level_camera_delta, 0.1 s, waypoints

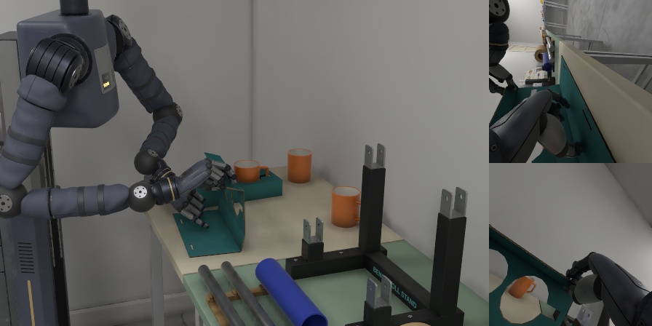R -36 600 1623, 87 44 22, 42 -90 11, 0, tips 15 42 123, 23 55 123, 7 55 124, -10 43 56, -22 42 51. L -117 760 1771, 71 69 16, -25 3 97, 47, tips 10 -4 123, 14 -90 124, 6 -43 74, -10 -40 66, -22 -39 60. Base. Camera 1622, 0 32 95, 100 0 0

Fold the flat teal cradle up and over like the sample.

R472511492501500499500t505528485i498488495m497479487r500499500l501499501 L500516503503498504485t507495501i510505501m500500500r500500500l500500500 B500500500
